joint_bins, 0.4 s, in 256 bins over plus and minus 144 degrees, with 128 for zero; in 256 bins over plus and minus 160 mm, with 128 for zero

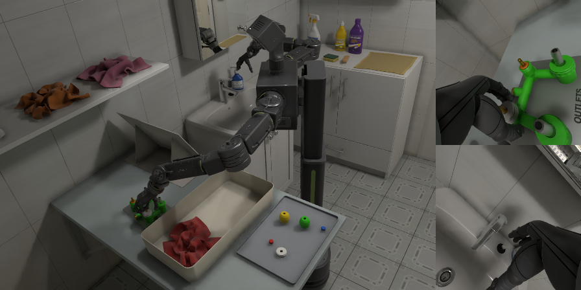R joints 91 131 -81 127 -100 64 -155, 274 -536 206, 0 0 -100, 90 -43 0, 81, tips 13 -10 103, 18 89 104, 3 90 105, -11 90 102, -24 88 86. L joints 95 76 -115 86 67 -39 43, 543 505 61, 0 0 -100, -95 -30 0, 42, tips 13 -13 104, 20 -65 106, 6 -71 106, -9 -34 55, -18 -33 50. Torso joints 740. Base. Camera -36 1464 1038, 22 -80 -55, -98 -18 -11

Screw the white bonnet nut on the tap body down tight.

128 128 128 128 128 128 128 255 128 128 128 128 128 128 128 128 128 128 128 128 128 128 128 128 128 128 128 128 128 128 113 129 125 128 127 126 128 128 126 129 128 128 128 128 128 128 128 128 128 128
